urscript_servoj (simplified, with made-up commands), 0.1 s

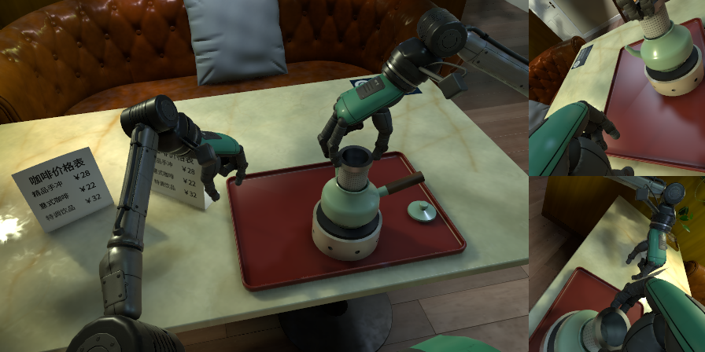R joints 93 25 -58 95 86 -82 -7, 516 34 219, -1 -1 -100, 28 96 -2, 52, tips 15 13 124, 24 79 125, 7 80 125, -10 42 56, -22 42 51. L joints 84 50 -53 78 98 -81 -43, 611 240 139, -2 0 -100, -41 91 1, 25, tips 15 -19 125, 15 -74 126, 6 -44 74, -10 -40 66, -22 -39 59. Torso joints 149. Base. Camera 76 341 651, 70 -23 -67, -35 -94 -4
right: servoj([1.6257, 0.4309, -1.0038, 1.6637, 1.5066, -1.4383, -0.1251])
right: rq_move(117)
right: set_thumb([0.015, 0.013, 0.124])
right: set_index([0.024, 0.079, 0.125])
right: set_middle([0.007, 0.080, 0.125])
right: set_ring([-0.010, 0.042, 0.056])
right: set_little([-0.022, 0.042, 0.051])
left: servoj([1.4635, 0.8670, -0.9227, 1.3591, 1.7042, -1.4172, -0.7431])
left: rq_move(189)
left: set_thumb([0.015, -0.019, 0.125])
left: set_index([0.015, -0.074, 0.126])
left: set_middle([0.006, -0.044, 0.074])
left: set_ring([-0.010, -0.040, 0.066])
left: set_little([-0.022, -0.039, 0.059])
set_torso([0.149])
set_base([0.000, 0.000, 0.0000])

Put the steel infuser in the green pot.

right: servoj([1.5966, 0.4411, -1.0144, 1.6802, 1.4887, -1.4176, -0.1302])
right: rq_move(156)
right: set_thumb([0.016, 0.028, 0.122])
right: set_index([0.023, 0.071, 0.124])
right: set_middle([0.006, 0.073, 0.123])
right: set_ring([-0.010, 0.042, 0.057])
right: set_little([-0.021, 0.042, 0.051])
left: set_middle([0.006, -0.044, 0.075])
left: set_ring([-0.010, -0.040, 0.065])
left: set_little([-0.021, -0.039, 0.059])
set_base([0.000, 0.000, 0.0002])
